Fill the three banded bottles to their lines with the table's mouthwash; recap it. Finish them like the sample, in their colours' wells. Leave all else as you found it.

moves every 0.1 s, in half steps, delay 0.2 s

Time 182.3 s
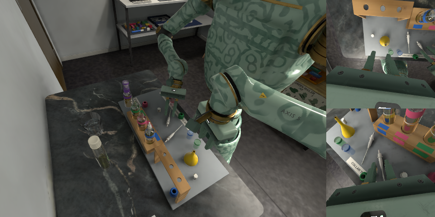C547 R516642369486572433402499519036e507596475 L540609317500600501468499595030e597549271

R499498492534500494500e470486433
R499500492536500494500
R499500492537500492500
R499498492537500492500
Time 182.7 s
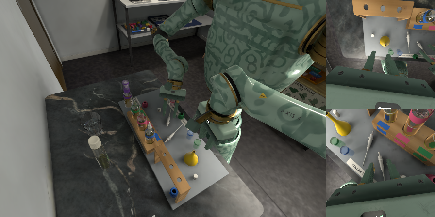C547 R515642367489586451402499519036e501594462 L540609317500600501468499595030e597549271

R499498492536500494500
R499498492536500494500
R499498494536500494500
R501498494535500492500
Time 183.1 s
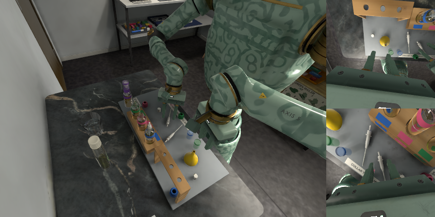C547 R515642365494597476402499519036e497590446 L540609317500600501468499595030e597549271

R499496492535500492500
R499496492536500494500
R499496492536500494500
R499494492536500494500
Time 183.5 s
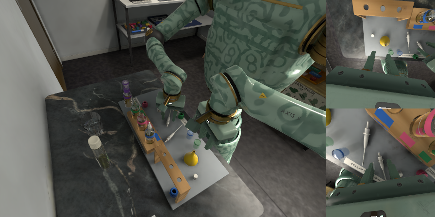C547 R515641363500600502402500519036e497583430 L540609317500600501468499595030e597549271

R499494492536500494500
R501494494536500494500
R499492492536500494500
R499492492536500494500
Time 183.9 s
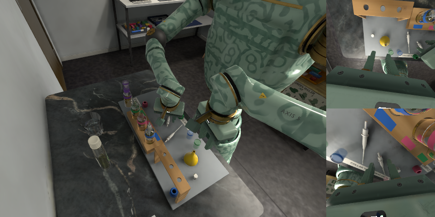C547 R514641362505596528402500519036e501577415 L540609317500600501468499595030e597549271

R499492494526500495500
R500496498512500499500
hold
hold
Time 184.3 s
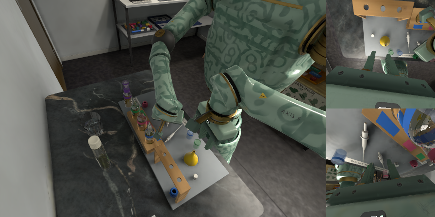C547 R514639360510587549402500519036e508573403 L540609317500600501468499595030e597549271

hold
hold
R500518502
R501538506
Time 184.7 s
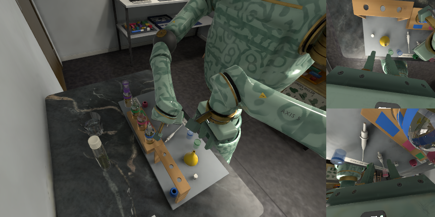C547 R514639360509587549402500519036e508573403 L540609317500600501468499595030e597549271

R502540504
R502530502
R502518500
R500510500
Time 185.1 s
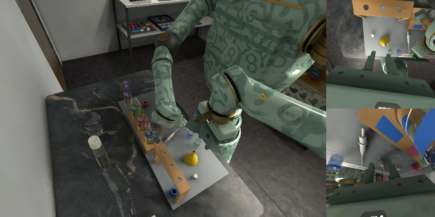C547 R515646361509587549402500519036e511577403 L540609317500600501468499595030e597549271

hold
hold
R502498500500500498472
hold
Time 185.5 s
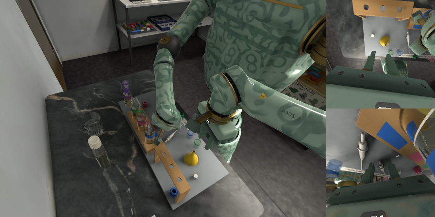C547 R514648361509587549402500519036e512578403 L540609317500600501468499595030e597549271

hold
R500500502
R500496502
R500476500498500502497
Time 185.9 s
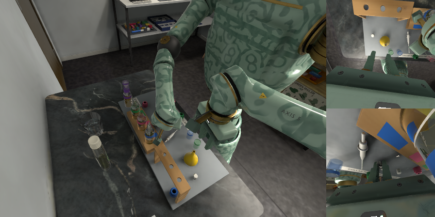C547 R515648361510587549402501519011e512578403 L540609317500600501468499595030e597549271

R500454498494500503500
R498446496483502508500
R497446494473504513500
R497444494467504514500
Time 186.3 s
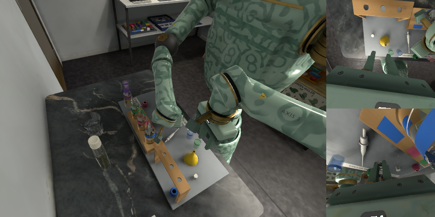C547 R514642360508589546402499519011e505574407 L540609317500600501468499595030e597549271

R497444494467504514500e455486549
R493444495467506512500
R491446495467506512500 L498502502500500500506
R486446498467504512500 L486518516500492500500
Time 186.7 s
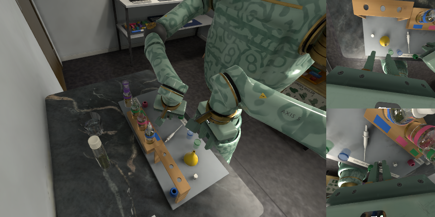C547 R514630359499597523403493523011e495571417 L540609317500600501468499595030e597549271

R480448500467504512500 L469536530500482500500
R472452503465504512500 L455554543500472500500
R466454506465504512500 L446564553500468500500
R463456508467506512500 L444568557498466500500
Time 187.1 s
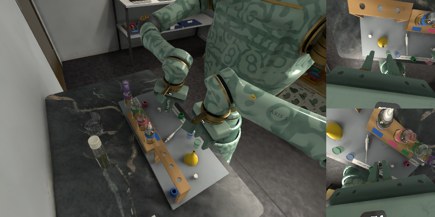C547 R510618358490599498405491529011e489568429 L536615321500600501459499591036e588553274

R461460509467506512500e492518567 L444570555498464502500
R457462511465504510500e496524573 L442570555500464502500
R455464513465504510500 L446566555500466502500
R455464513465504510500 L453556546500472502500
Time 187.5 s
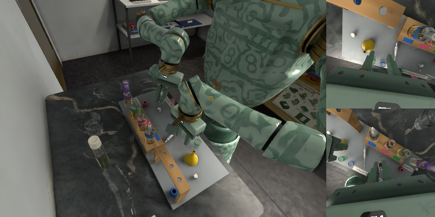C547 R501609360480594473407491535011e486571443 L524630333501600500437500578036e573563284

R457462511465504510500 L466542534500478502500
R457462511465504512500 L482522518500488502500
R455462513465504510500 L495506507
R455460513463504510500
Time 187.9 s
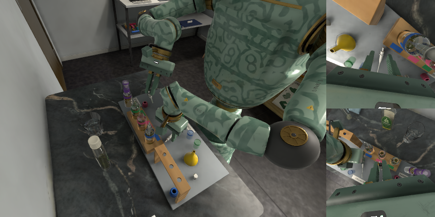C547 R492601363472582450408493540011e487574459 L515641342501600501424500565036e565569293

R457460513463504510500
R459462513467502508500
R465466512471502507500
R479480506481502506500
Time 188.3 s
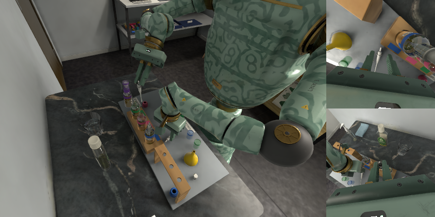C547 R482592366465564432410497543011e491576474 L514641342500600501423500564036e565569293

R494492503
hold
hold
hold
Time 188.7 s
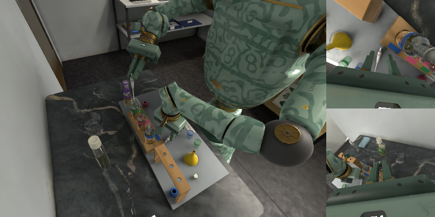C547 R478589367463555425410499544011e493577478 L514641342500600501423500564036e565569293

R500508500500500498500
R500516500
R502526502502500498500
R502536502
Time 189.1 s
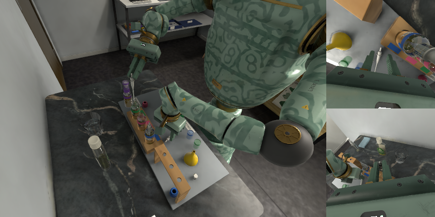C547 R478590367463555425410500544011e493578478 L514641342500600501423500564036e565569293

R502548500
R500560500
R500564500
R502564502
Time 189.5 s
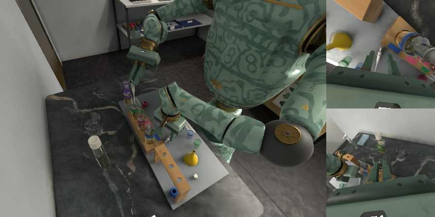C547 R478599367464556426410500544011e497582479 L514641342500600501423500564036e565569293

R502560502
R502554500
R502540500
R500524502
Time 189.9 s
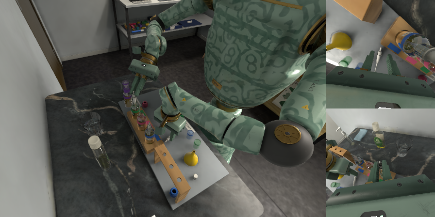C547 R478613367464556426410500544011e501587480 L514641342500600501423500564036e565569293

R500510502
hold
hold
R500500500500500500521 L502520500
